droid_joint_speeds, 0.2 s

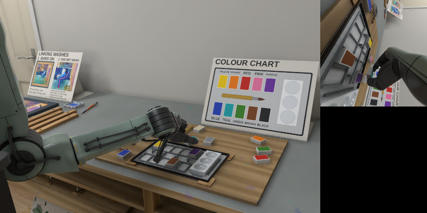R joints 54 -3 99 53 -58 -129, 502 -333 892, 55 -59 -58, 74 67 1, 13, tips 19 33 149, 21 77 150, 8 54 76, -13 51 68. Torso joints 738. Camera -428 -471 1348, 91 23 -33, 21 -97 -8

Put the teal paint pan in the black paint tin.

[0.24, -0.17, 0.17, 0.34, -0.77, -0.57, 1.00, 0.000, 0.000, 0.000, 0.000, 0.000, 0.000, 0.000, 0.000, 0.000, 0.000, 0.000, 0.000, 0.000]
